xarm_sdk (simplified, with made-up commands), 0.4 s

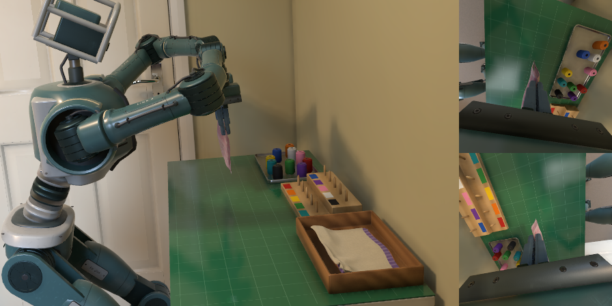R 410 -3 189, 10 0 -99, -99 1 -10, 2. L 414 209 188, 10 0 -99, 99 -1 10, 2. Base. Camera 264 -1749 582, 8 96 -25, 99 -10 -6
right.set_servo_cartesian([410.1, -2.9, 189.2, -174.1, 0.0, -90.6])
right.set_gripper_position(16)
left.set_servo_cartesian([413.6, 208.7, 188.3, 174.2, 0.2, 89.6])
left.set_gripper_position(16)
base.move(0.0, 0.0, 0.0)

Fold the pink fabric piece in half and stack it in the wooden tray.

right.set_servo_cartesian([410.3, -3.5, 189.3, -174.1, 0.0, -90.6])
right.set_gripper_position(0)
left.set_servo_cartesian([413.7, 208.5, 188.4, 174.2, 0.1, 89.6])
left.set_gripper_position(0)
base.move(-0.9, -33.9, 0.0)
